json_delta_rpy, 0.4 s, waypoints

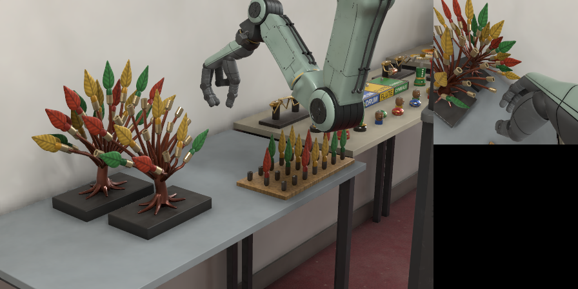R 522 -190 268, -5 7 -100, 99 -9 -6, 28, tips 20 33 149, 31 79 150, 8 79 150, -14 48 80. Camera -334 1429 780, 45 -83 -33, -88 -47 -1

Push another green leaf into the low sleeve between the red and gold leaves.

{"arm": {"position": {"x": -67.9, "y": -114.3, "z": -69.0}, "rotation": {"roll": -1.3, "pitch": -0.1, "yaw": -2.7}, "thumb": {"thumb_x": 0.1, "thumb_y": 0.3, "thumb_z": 0.0}, "index": {"index_x": 0.2, "index_y": -0.1, "index_z": 0.0}, "middle": {"middle_x": 0.0, "middle_y": -0.7, "middle_z": 0.0}, "ring": {"ring_x": 0.0, "ring_y": -0.1, "ring_z": -0.4}}}
